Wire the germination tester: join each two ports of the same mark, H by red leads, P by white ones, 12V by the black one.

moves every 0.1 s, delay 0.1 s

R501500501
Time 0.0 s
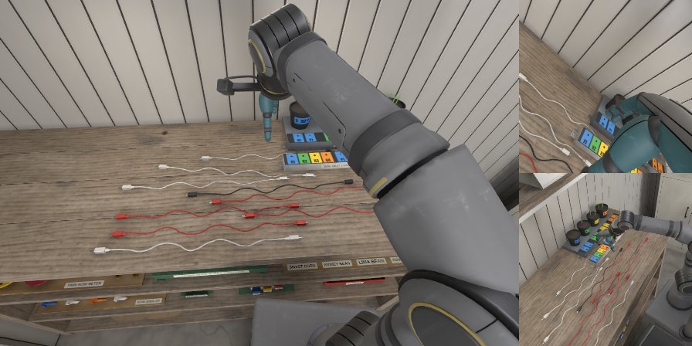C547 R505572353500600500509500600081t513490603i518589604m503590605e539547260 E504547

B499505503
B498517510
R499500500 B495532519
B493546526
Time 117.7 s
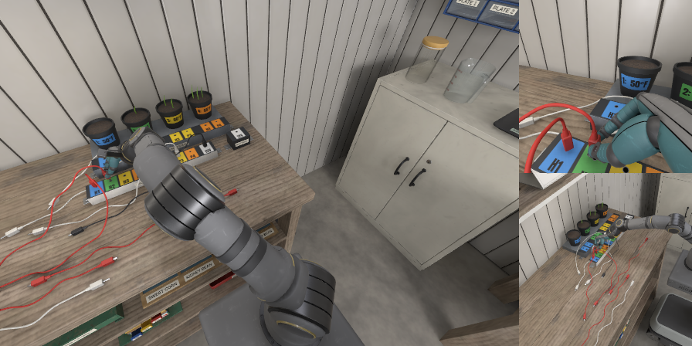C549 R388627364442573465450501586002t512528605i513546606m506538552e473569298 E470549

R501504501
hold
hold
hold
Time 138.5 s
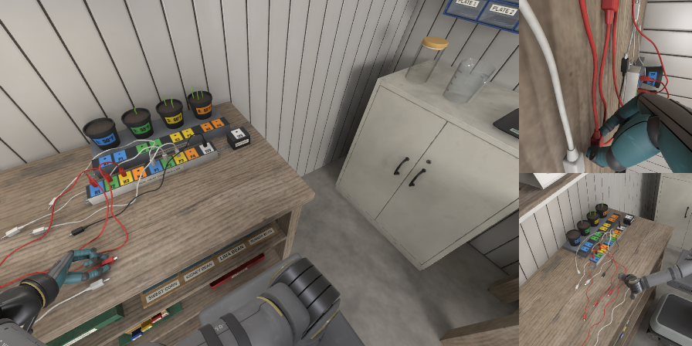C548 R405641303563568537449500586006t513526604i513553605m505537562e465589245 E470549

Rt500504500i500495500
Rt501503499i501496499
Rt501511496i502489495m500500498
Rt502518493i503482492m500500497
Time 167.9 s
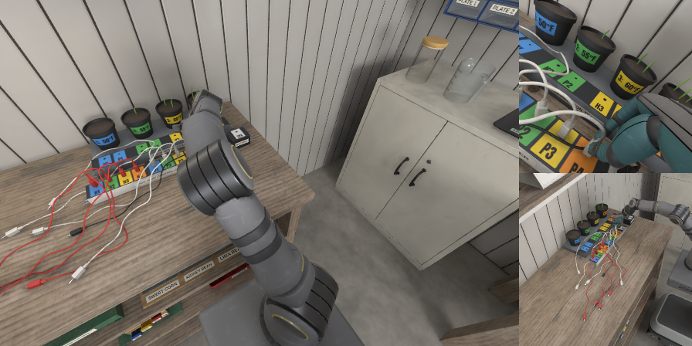C549 R441626394479597488450500587000t513530604i514546605m505536561e484563304 E470549

Ri501494498m500500497
hold
R501502501
R501503502t500506498m500500497
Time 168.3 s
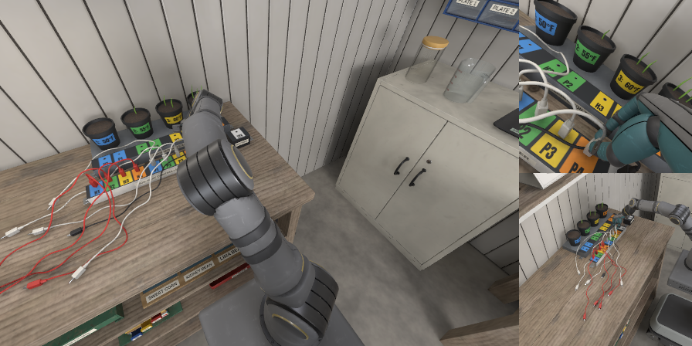C549 R441626394479597488450500587000t513531604i514547605m505537558e484563304 E470549

R501505502
R501507501
R501510501
R501513501
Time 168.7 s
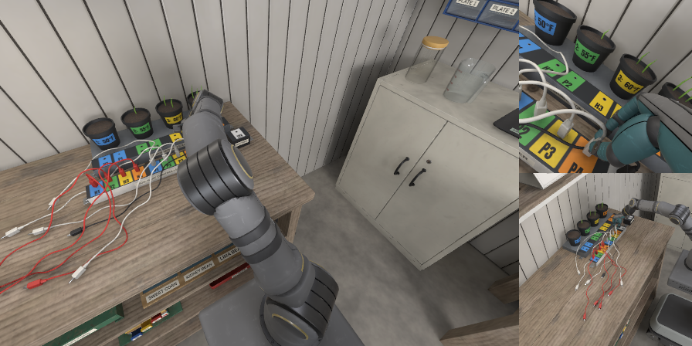C548 R441626394479597488450499587000t513531604i514546605m505537555e484563304 E470549

R500515501
R500518500
R500519500
R500519500
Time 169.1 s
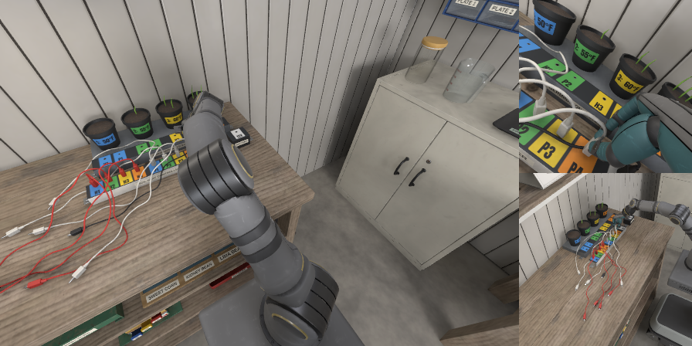C548 R441627395478597489450499587000t514531604i514546605m505537555e483564305 E470549

hold
hold
R500502501
R501494500
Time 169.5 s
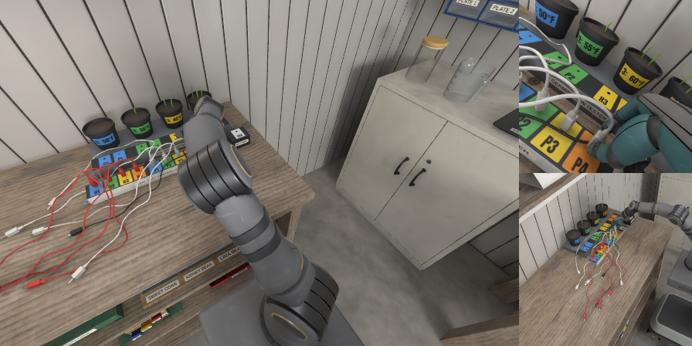C549 R442631394479597488450500587001t514529604i514548606m505537555e483564305 E470549

R500493500
Rt501508498m500501500
Rt501506499i500494499
Rm500500501
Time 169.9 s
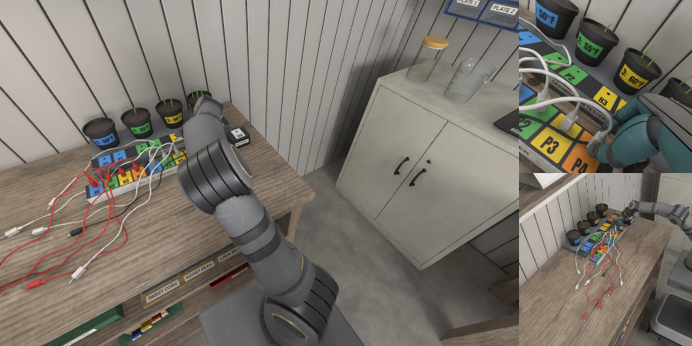C549 R442630394479597488450500587002t513528605i514549606m505537555e484564305 E470549

Rm500500502
Ri501494498
hold
hold
Rt501503499i500497499
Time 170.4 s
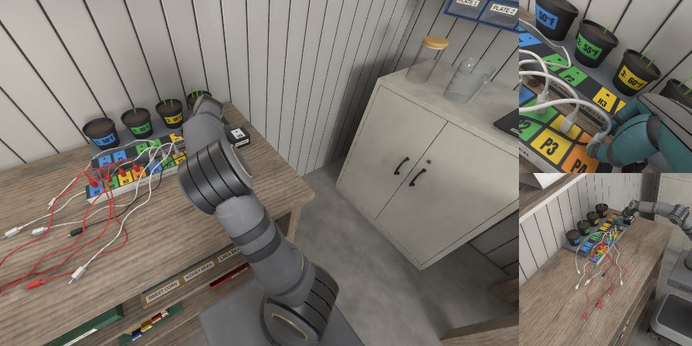C549 R442629394479597488450500587003t513528605i513549606m505537557e484564305 E470549

Rt500501500i500500501
Rt500499500i500501500
R500499500t500498500i500501500
R500499500t500498500i500502500
R501497499t500497500i499503500
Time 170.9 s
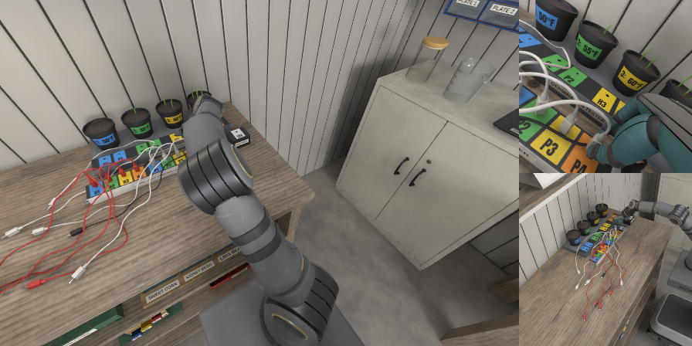C549 R441629394479597488450500587005t512526605i513550607m505537557e484564305 E470549

R503493496t500493499i499509499m500500502
R505488493t500495500i499507499
R504483493t500497499i500505499
R501479492m500500502
